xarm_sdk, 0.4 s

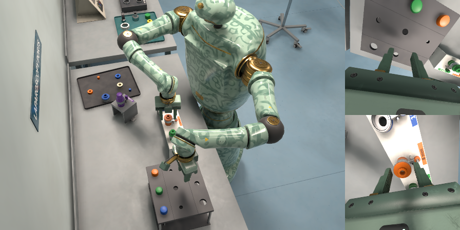R 381 44 136, 0 0 -100, -85 53 0, 50. L 538 362 231, 0 0 -100, -23 -97 0, 40. Base. Camera 920 810 1254, -38 -52 -76, -80 59 0
right.set_servo_cartesian([381.0, 43.9, 136.1, 179.8, -0.2, -122.0])
right.set_gripper_position(386)
left.set_servo_cartesian([538.4, 362.2, 230.8, -179.8, 0.3, -13.3])
left.set_gripper_position(307)
base.move(0.0, 0.0, 0.0)

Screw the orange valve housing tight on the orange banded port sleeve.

right.set_servo_cartesian([379.9, 43.5, 135.7, 179.8, 0.3, -71.1])
right.set_gripper_position(390)
left.set_servo_cartesian([538.4, 362.0, 231.2, -179.8, 0.2, -13.3])
